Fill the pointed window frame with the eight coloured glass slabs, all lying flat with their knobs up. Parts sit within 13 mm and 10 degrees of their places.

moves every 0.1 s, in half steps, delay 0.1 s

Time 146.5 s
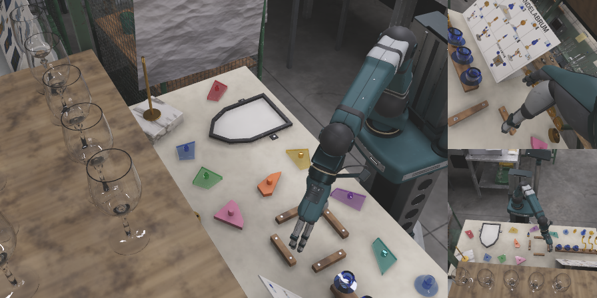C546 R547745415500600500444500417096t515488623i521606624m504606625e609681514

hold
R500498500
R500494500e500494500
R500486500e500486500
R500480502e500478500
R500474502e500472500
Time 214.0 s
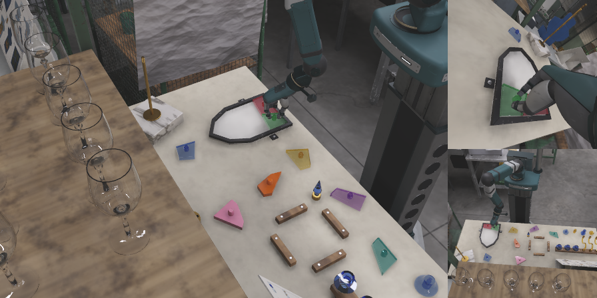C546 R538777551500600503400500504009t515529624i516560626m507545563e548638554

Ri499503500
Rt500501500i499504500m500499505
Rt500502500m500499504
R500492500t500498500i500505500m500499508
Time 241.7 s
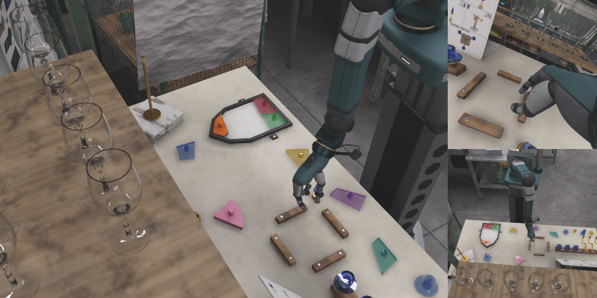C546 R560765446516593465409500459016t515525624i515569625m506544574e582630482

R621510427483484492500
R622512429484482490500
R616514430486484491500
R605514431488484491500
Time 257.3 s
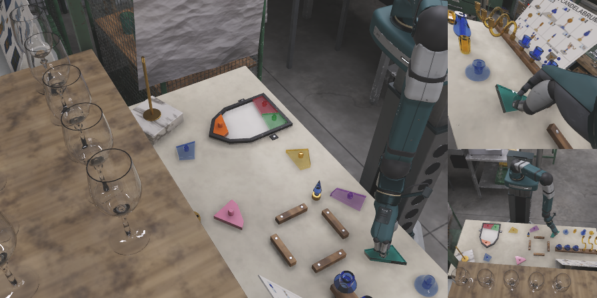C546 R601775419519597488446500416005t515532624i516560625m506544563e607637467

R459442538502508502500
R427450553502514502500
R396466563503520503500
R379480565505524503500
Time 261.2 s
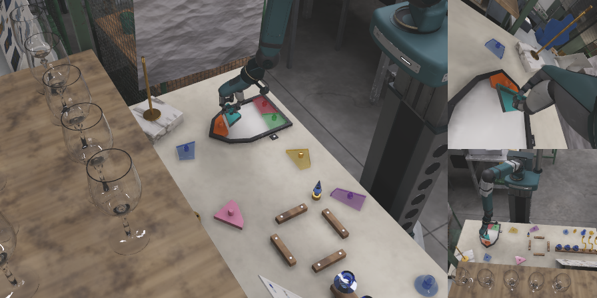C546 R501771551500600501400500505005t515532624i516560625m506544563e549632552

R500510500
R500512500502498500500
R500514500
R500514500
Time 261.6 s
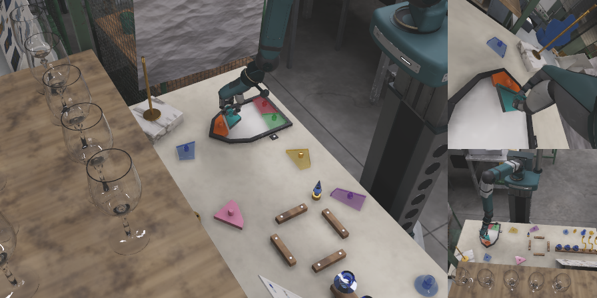C546 R501773551500600503400500503005t515532624i516560625m506544563e548635552

R500512500
R502512500
R502510500
R500506500
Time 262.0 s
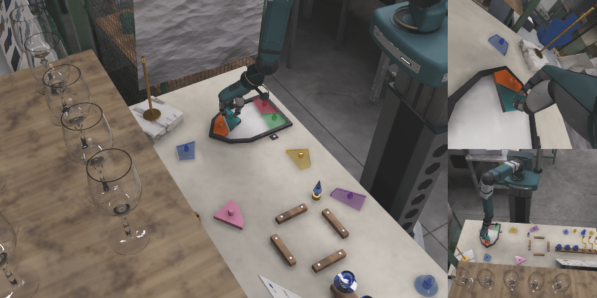C546 R501776551500600503400500503005t515532624i516560625m506544563e548637552

R498504500
R496502499
R495500497
R495498497
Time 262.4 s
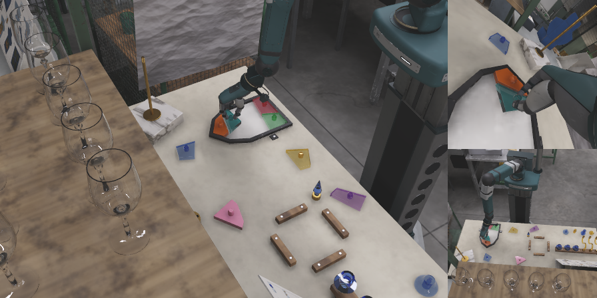C546 R501777551500600503400500503005t515532624i516560625m506544563e548638552

R498498500500500500500
hold
hold
R500500500t502508498i501493498
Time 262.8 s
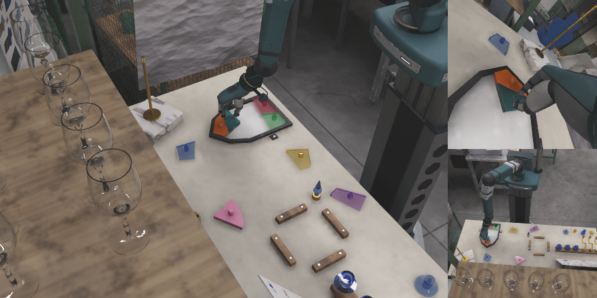C546 R500777551500600502400500503005t515532624i516560625m506544563e548638552

Rt500503499i500498499
Rt500499500i500501500
Rt500497500i500503500
Rt500497500i500503500
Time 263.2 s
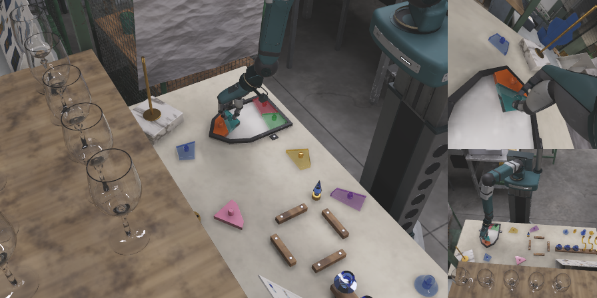C546 R500777551500600502400500503007t515530624i516561625m506544563e548638552

hold
Rt500499500i500502500m500500502
Rm500497504
R500498500t500496500i499505500m500499507
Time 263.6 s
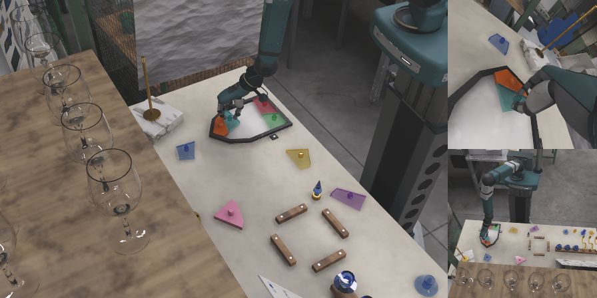C546 R500777551500600502400500503011t515528624i516564625m506544565e548638552

R500486498m500500504
R500470492500498500500t500497500m500500503
R500456461502488500500i500501500m500500502
R500452424504478499500m500500502
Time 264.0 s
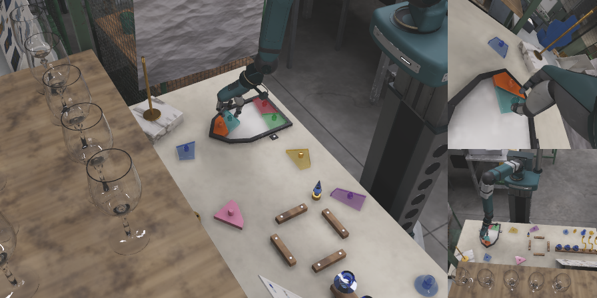C546 R500772548500600503400500500016t515525624i515569625m506542570e549633550

R500460389506468499500m500500502
R501472369508462502500m500500502
R499480356508458502500m500500502
R500486352508458502500
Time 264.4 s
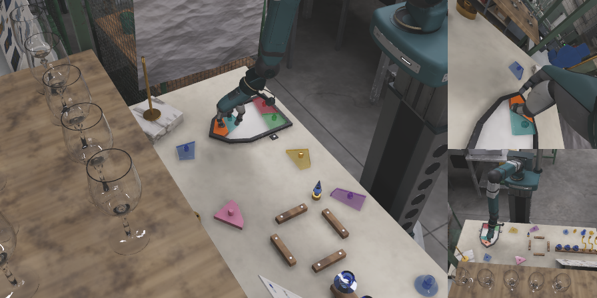C546 R500765524498600508403500474016t515525624i515569625m506542572e552627534

R501490351506460501500m500501502
R502496353505460503500
R504502353507460506500
R504508353507460506500
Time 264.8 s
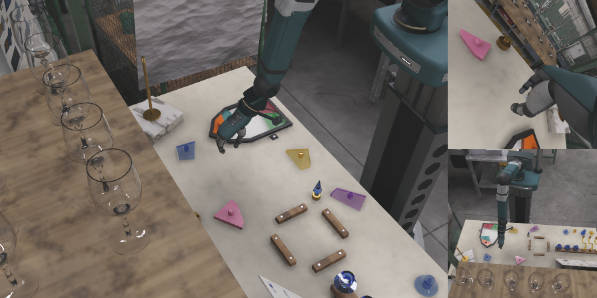C546 R500764495493599512415500448017t515525624i515569625m506543574e555629518

R504514353507462506500
R504516355505464505500
R505518368503470505500
R506520382503474505500
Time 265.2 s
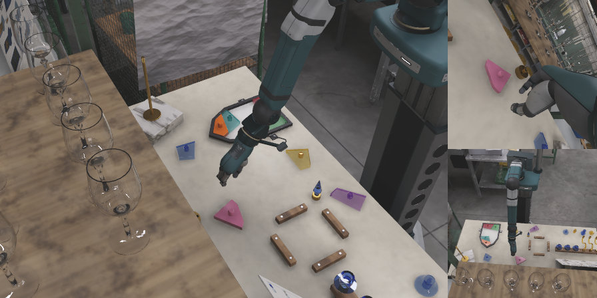C546 R499767466486598514431500428017t515525624i515569625m506543574e560637504

R504518417502484502500
R502512447500492502500
R502506474
hold
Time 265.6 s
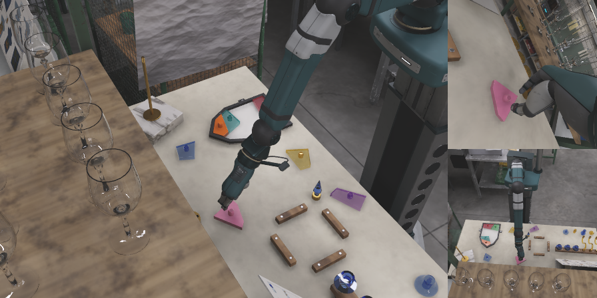C546 R500770454484598514437500422017t515525624i515569625m506543574e562642498

R501500496500500500500
hold
hold
hold
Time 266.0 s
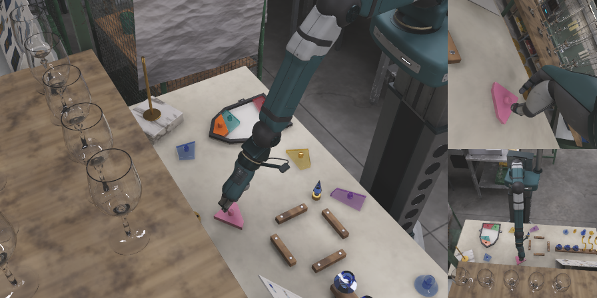C546 R500770454484598514437500422017t515525624i515569625m506543574e562643498

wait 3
R500500500502496502500
R502502500505492507500
R504506501508484512500
R504510499511476517500
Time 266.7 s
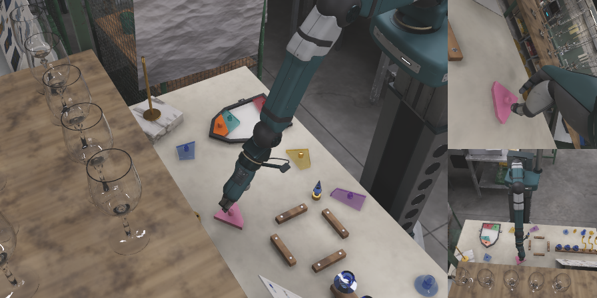C546 R500770454478596515442500419017t515525624i515569625m506543574e562643498

R506514499515466526500
R508518500519458535500
R510522500518458541500
R508522502516460547500
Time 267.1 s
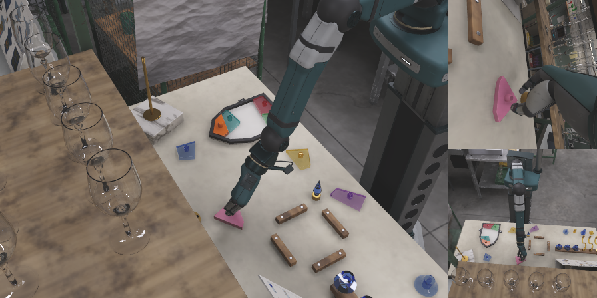C546 R500773453453587517466500406017t515525624i515569625m506543574e563646496

R508522502513466544500
R506520501508476537500
R506520501505486524500
R503520503t500501500i500499500
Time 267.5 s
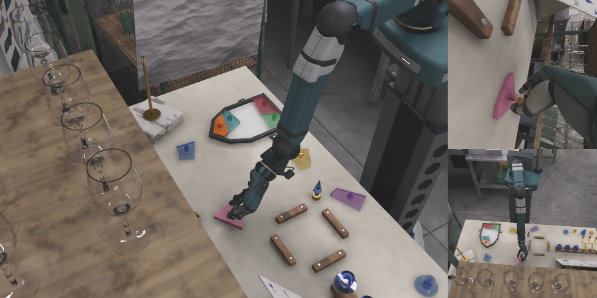C546 R501777454430570512484500401017t515525624i515569625m506543574e563654495

R500514500499498504500t501505499i501495499m500500499
Rt500505500i500495500m500501500
R500502500500500500500
R500500500t500503500i500497500m500500501
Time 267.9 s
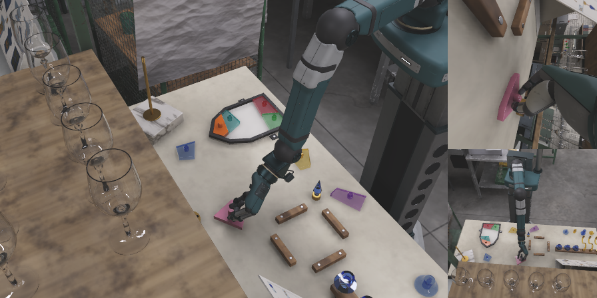C546 R501779454429569511485500401010t515529624i515565625m506544574e563656494

Rt500503500i500495500
Rt500504500i500495500
Rt500501500i500496500
Ri500498500
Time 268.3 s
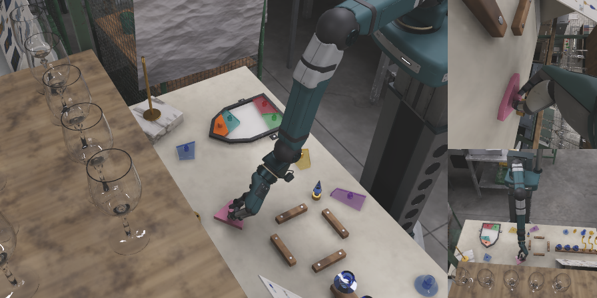C546 R501779454429569511485500401006t515531624i516560625m507544574e563656494

Rt500505498i501495498m500500498
Rt501509497i502491497m500500497
Rt501511497i502490496m500500497
Ri501491497m500500497
Rm500500497
Rm500500497
R500498500m500500497
hold
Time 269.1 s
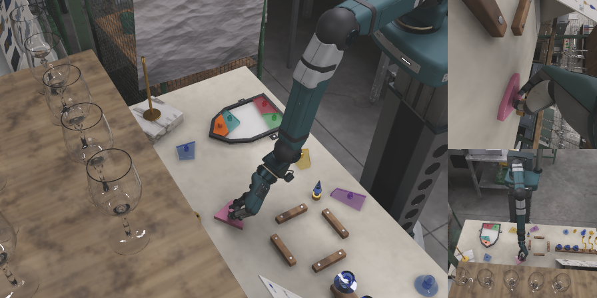C546 R501779454429569511485500401005t515532624i516560625m507544569e563656494

R500496500499502496500m500500497
R498496500498506489500
R496494499497512479500m500500497
R494494499492520470500
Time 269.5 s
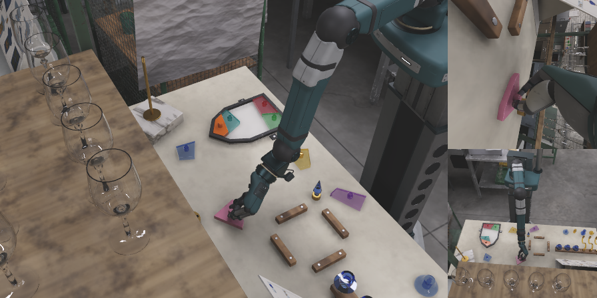C546 R500779454435575513480500402005t515532624i516560625m507544566e563654495

R494492501488530461500m500501497
R492492500485538456500
R490494500481546455500
R490496500479550456500
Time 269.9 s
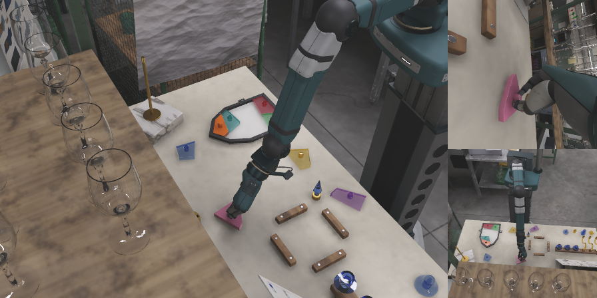C546 R500778454464592517456500410006t515532624i516560625m507545563e562651496

R491496502476552462500
R493496503474554468500
R495496505472554471500t500508498i501493498
R495498505471554475500t501504499i501496499
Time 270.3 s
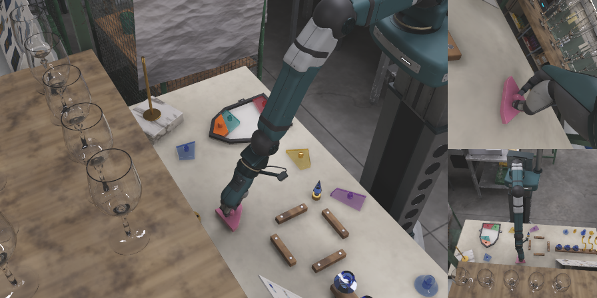C546 R500778454493600507425500433006t515532624i516560625m507545563e560650498

R494500507468554479500i501497499m500500502
R496500507467554480500t501504499m500499503
R498500508465552484500i500496499
R500500508466548488500m500500502
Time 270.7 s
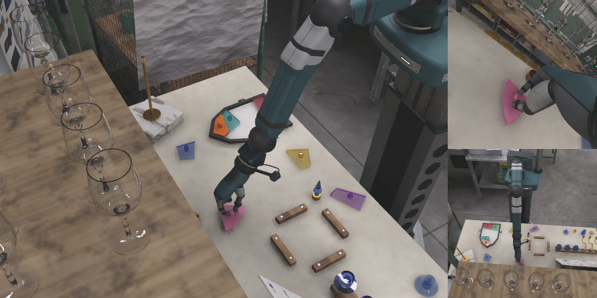C546 R499778454506598483406500466006t515532624i516561625m507544565e559650500

R500500508469540493500
R501500506475530494500
R501500504482520498500
R502502502488512499500
